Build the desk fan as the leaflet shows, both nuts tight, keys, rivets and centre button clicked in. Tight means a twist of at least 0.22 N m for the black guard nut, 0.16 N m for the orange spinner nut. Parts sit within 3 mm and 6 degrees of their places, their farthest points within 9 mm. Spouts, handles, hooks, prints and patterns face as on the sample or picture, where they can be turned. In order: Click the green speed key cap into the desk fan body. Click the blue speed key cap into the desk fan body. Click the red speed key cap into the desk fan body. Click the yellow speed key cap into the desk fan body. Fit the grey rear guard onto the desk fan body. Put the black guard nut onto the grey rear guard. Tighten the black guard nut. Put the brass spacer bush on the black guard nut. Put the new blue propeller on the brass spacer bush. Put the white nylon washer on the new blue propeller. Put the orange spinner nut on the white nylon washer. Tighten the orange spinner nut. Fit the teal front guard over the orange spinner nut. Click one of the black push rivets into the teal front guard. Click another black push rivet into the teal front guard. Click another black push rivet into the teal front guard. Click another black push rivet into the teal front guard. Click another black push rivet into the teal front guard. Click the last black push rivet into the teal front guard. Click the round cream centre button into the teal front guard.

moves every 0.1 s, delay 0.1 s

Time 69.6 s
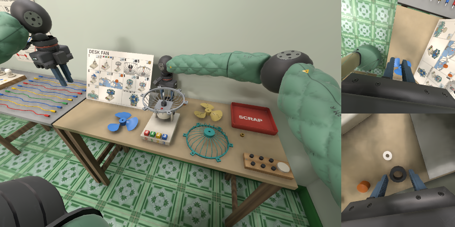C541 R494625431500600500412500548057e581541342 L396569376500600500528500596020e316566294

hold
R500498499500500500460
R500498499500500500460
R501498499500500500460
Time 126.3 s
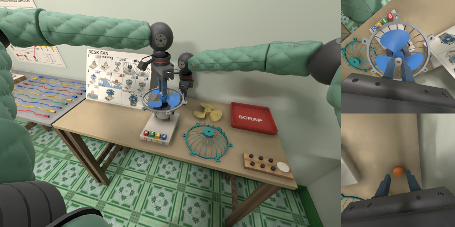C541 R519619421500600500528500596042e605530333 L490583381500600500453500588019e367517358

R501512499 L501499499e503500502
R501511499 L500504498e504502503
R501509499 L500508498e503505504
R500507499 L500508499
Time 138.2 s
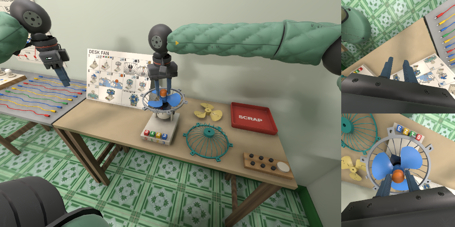C541 R491584382500600500408500462038e607523331 L395569377500600500453500588028e316566294

R500499499500478500500
R500498499500492500500
hold
hold
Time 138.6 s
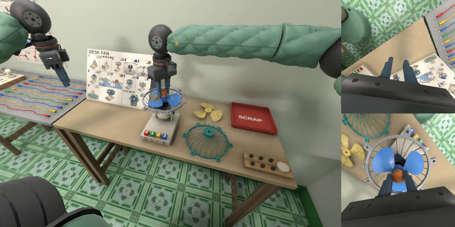C540 R491585382500600500422500438031e607525332 L395569377500600500453500588028e316566294

hold
hold
R500498499500516500500
R500498499500532500500
R500498499500542500500
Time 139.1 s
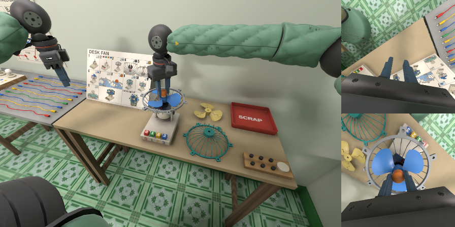C540 R491585382500600500413500451031e607525332 L395569377500600500453500588028e316566294

R500498499501550500500e493489500
R500498499501552500500
R500498499500553500500e493487499
R500498499500553500500
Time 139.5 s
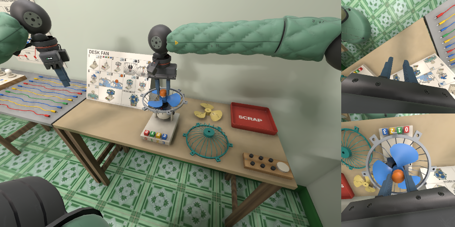C540 R491585382500600500403500523031e606520331 L395569377500600500453500588028e316566294

R500498499501553500500
R500498499501551500500e493486498
R500498499501552500500
R500498499501552500500e490484498
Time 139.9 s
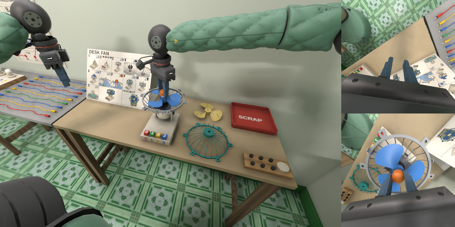C540 R491585382500600500449500586031e605513329 L395569377500600500453500588028e316566294

R500498499501552500500
R500498499501553500500e489483497
R500498499501553500500
R500498498501551500500e487482497
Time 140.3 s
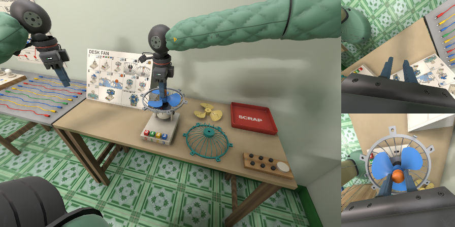C540 R491585382500600500526500596031e602504327 L395569377500600500453500588028e316566294

R500498498501552500500
R500498498500553500500
R500498498500551500500e483480495
R500499498500553500500
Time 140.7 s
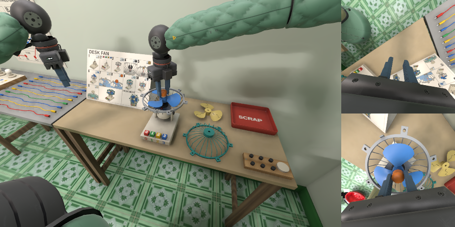C540 R491585382500600499587501549031e599495324 L395569377500600500453500588028e316566294

R500499498500552500500
R500499498500552500500
R500499498500553500500
R500499498500553500500e474477493
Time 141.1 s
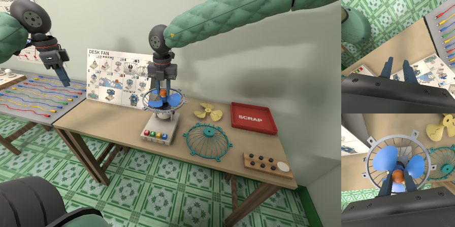C540 R491585382500600500596500471031e593484320 L395569377500600500453500588028e316566294

R500499498500552499500
R500499498500552499500
R500499498500553500500
R500499498500551500500
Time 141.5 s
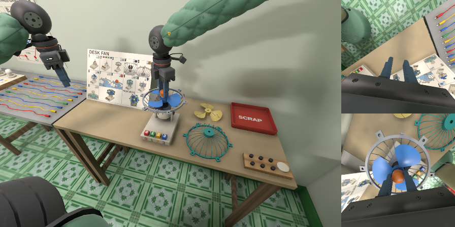C540 R491585382500600500547500411031e583472314 L395569377500600500453500588028e316566294

R500499498500551500500
R500499498500545500500
R500499498500537500510
R500499498500523500507
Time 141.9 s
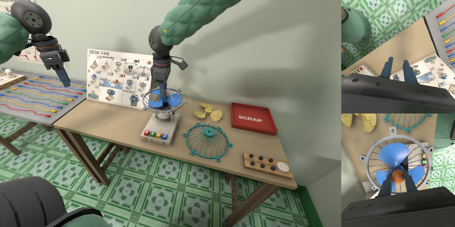C540 R491585382500600500476500403031e571463308 L396569377500600500453500588028e316566294

hold
R501498499500501500500
hold
hold
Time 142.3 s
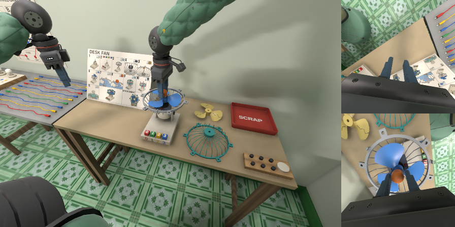C540 R491585382500600500463500407038e567460306 L396569377500600500453500588028e316566295

hold
hold
hold
R501498499500485500500
R501498499500469500500
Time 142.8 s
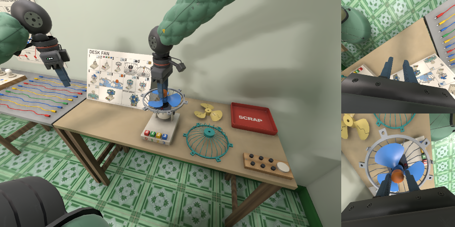C540 R491585382500600500466500406038e567460306 L396569377500600500453500588028e316566295

R502499499500458500500
R501499499500452500500
R500499499500451500500
R500499498500450500500
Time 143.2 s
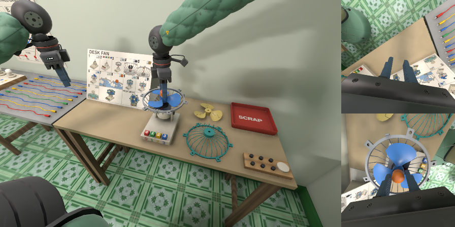C540 R491585382500600500532500405038e578468312 L396569377500600500453500588028e316566295

R500499498500449500500
R501498499500450500500
R501499499500449500500e515530516
R501499499500450500500
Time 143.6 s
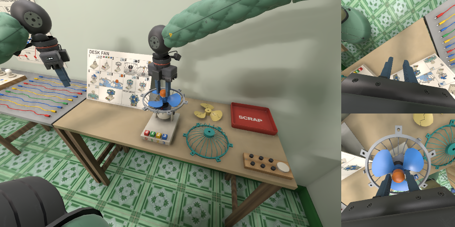C540 R491585382500600500589500455038e589480318 L396569377500600500453500588028e316566294

R500499498500449500500
R501498498500450500500
R501498499500449500500e509527512
R500499499500450501500
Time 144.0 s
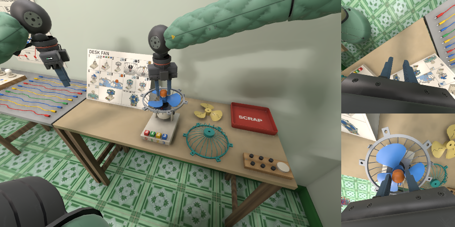C540 R491585382501600500595500530038e596490322 L396569377500600500453500588028e316566294

R500499498500449500500
R501499499500450500500e504524510
R501498499500449500500
R500498498500449500500
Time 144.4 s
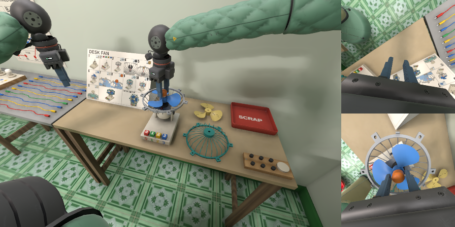C540 R491585382500600500547500588038e601500325 L395569377500600500453500588028e316566294

R500499498500448500500
R501499499500449500500e500522509
R501499499500450500500
R500498499500449500500
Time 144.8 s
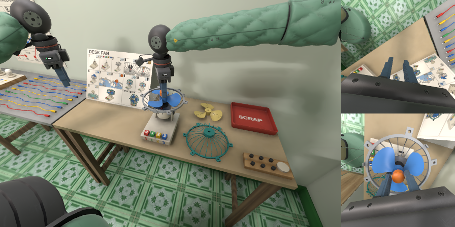C541 R491585382500600500471500596038e604509328 L395569377500600500453500588028e316566294

R500499498500449500500
R501499499500449500500e499518506
R501499499500450500500
R501498499500451500500
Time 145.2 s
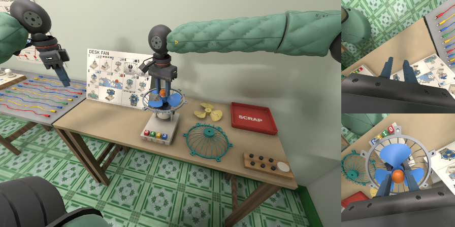C541 R491585382500600500412500548038e606516330 L395569377500600500453500588028e316566294

R501498498500455500500
R500498499500464500462
R500499499500478500500
R500499499500492500500
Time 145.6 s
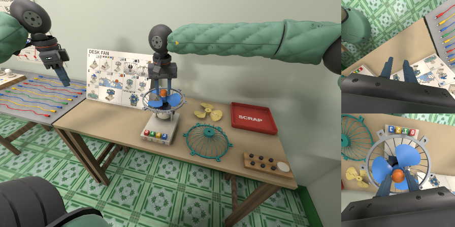C541 R491585382500600500401500489038e607523331 L395569377500600500453500588028e316566294

hold
hold
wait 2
R500498499500515500500e494495501
R500499498500531500500
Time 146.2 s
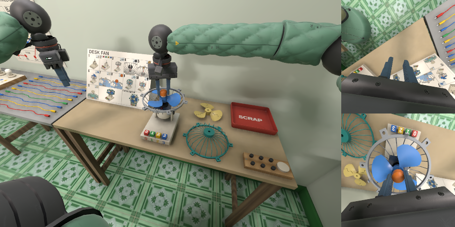C540 R491585382500600500401500485030e607523332 L395569377500600500453500588028e316566294

R500499498501542500500
R500499498500549500500
R500499498500551500500e493487499
R500499498500552500500
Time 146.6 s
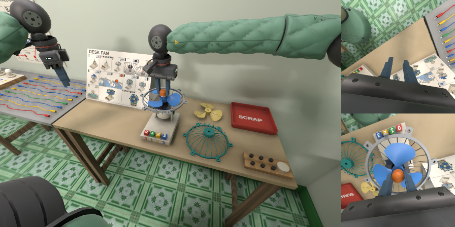C540 R491585382500600500409500542030e606518330 L395569377500600500453500588028e316566294

R500499498500552500500
R500499499500550500500
R500499499500551500500e490485498
R500499499500552500500
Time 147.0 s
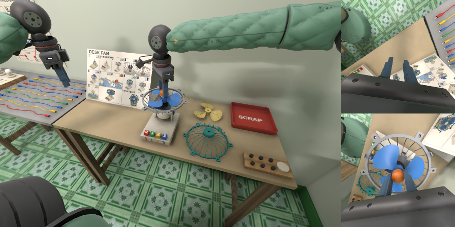C540 R491585382500600500465500594030e605511329 L395569377500600500453500588028e316566294

R500499499500552500500
R500499499500551500500e488484498
R500499499500552500500
R500499499500551500500
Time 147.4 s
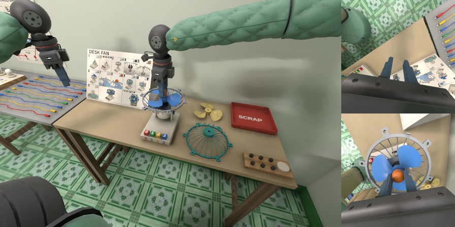C540 R491585382500600500542500591030e602502326 L395569377500600500453500588028e316566294

R500499499500551500500
R500499499500550500500e483480496
R500499499500551500500
R500499499500552500500
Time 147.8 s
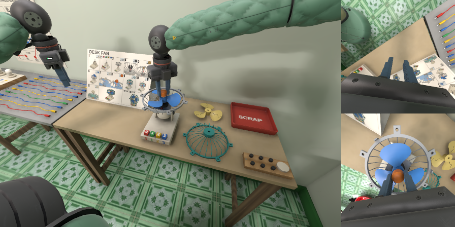C540 R491585382500600500594500535030e598493323 L395569377500600500453500588028e316566294

R500499499500552500500
R500499499500550500500
R500499499500550500500e476479493
R500499499500550500500
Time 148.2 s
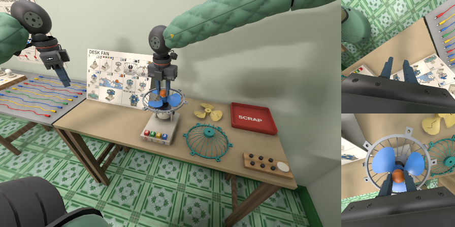C540 R491585382500600499591500458030e591483319 L395569377500600500453500588028e316566294

R500499499500551499500
R500499499500551499500
R500499499500551500500
R501499498500549500500
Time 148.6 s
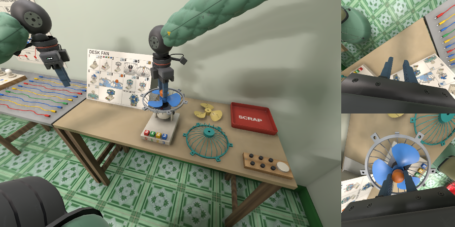C540 R491585382500600500535500406030e581471314 L395569377500600500453500588028e316566295

R501499498500543499500
R501499498500536499510
R500499498500521500508
R501499499500508500500
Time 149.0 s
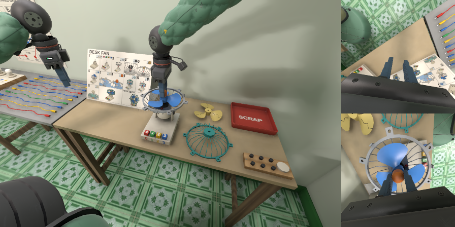C540 R491585382500600500470500404036e571462308 L396569377500600500453500588028e316566295

hold
hold
R500498498
hold
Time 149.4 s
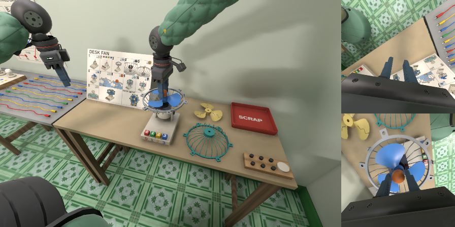C540 R492585382500600500463500407038e569461307 L396569377500600500453500588028e316566295

hold
hold
R501499499500485500500
R501499499500469500500
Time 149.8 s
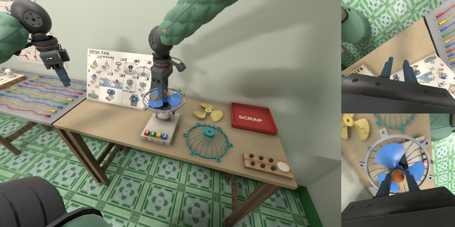C540 R491585382500600500464500407038e569461307 L396569377500600500453500588028e316566295

R501499499500458500500
R501498499500452500500
R500498499500450500500
R500498499500450501500
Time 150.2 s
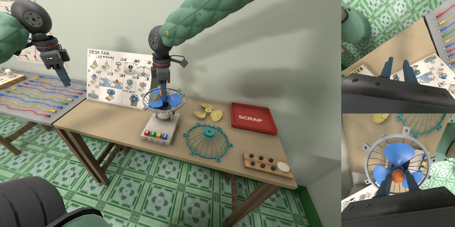C540 R491585382500600499523499403038e579469313 L396569377500600500453500588028e316566295

R500499498500449501500
R501499498501449500500
R501498498501449500500e513528515
R500498499500449500500
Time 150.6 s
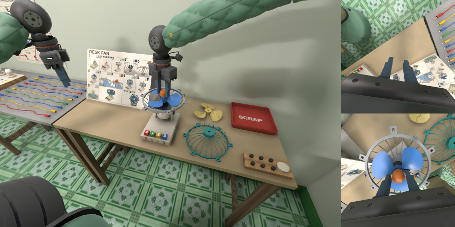C540 R491585382500600500584500446038e590481318 L396569377500600500453500588028e316566294

R500499499500449500500
R501499499500449500500
R501499499500449500500e507527512
R500499498500449500500
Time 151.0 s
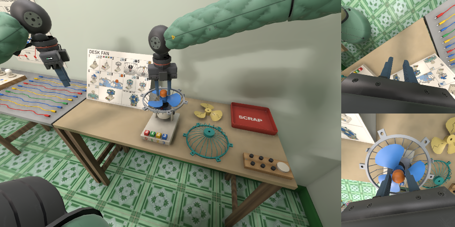C540 R491585382500600500598500521038e597492323 L396569377500600500453500588028e316566294

R500498498500449500500
R501499499500449500500e505526511
R501499499500448500500
R501498499500449500500
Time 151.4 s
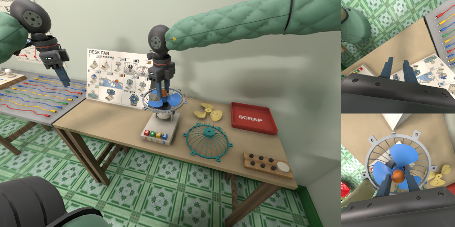C540 R491585382500600500555500583038e602501326 L396569377500600500453500588028e316566294

R500499498500449500500e501523509
R500499499500449500500
R501498499500450500500
R501499499500449500500e500520507
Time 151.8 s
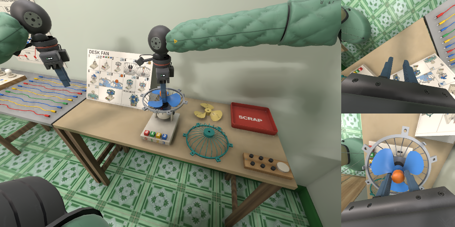C540 R491585382500600500480500598038e604510328 L395569377500600500453500588028e316566294

R501498499500450500500
R500499498500450500500
R500499498500449500500
R501499499500451500500e496516506
